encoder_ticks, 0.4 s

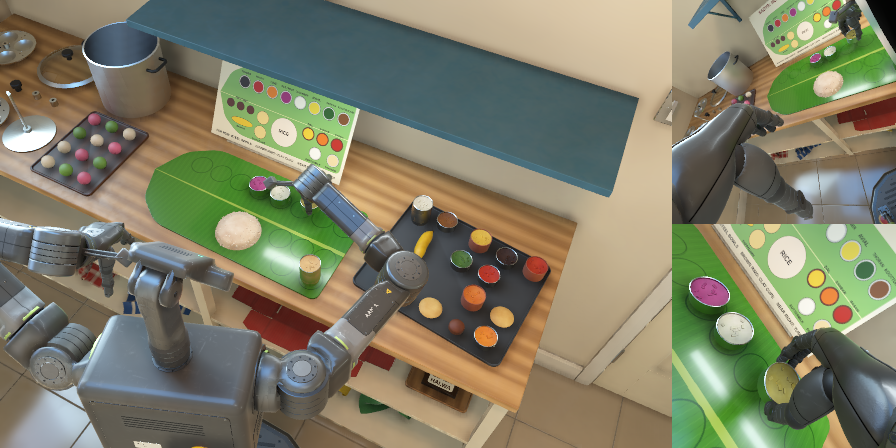R joints 90 35 -75 88 54 -74 49, 639 -155 66, 1 0 -100, 100 7 1, 48, tips 15 14 124, 24 76 126, 6 77 125, -10 42 56, -22 42 51. L joints 153 49 -65 136 126 -107 94, 225 158 324, 0 0 -100, -100 0 0, 96, tips 15 12 123, 21 -106 124, 4 -106 125, -13 -107 122, -28 -104 102. Torso joints 185. Base. Camera -357 -304 1307, 60 5 -80, 11 -99 3
3071,2452,1194,3054,2665,1207,2606,48,15,14,124,24,76,126,6,77,125,-10,42,56,-22,42,51,3794,2608,1307,3591,3485,834,3122,96,15,12,123,21,-106,124,4,-106,125,-13,-107,122,-28,-104,102,185,0,0,2048

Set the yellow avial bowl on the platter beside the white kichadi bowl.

3045,2389,1182,2991,2621,1238,2623,33,14,27,123,23,70,125,6,71,124,-10,43,56,-22,42,51,3794,2608,1307,3591,3486,835,3123,96,15,12,123,21,-106,124,4,-106,125,-13,-107,122,-28,-104,102,185,0,0,2048
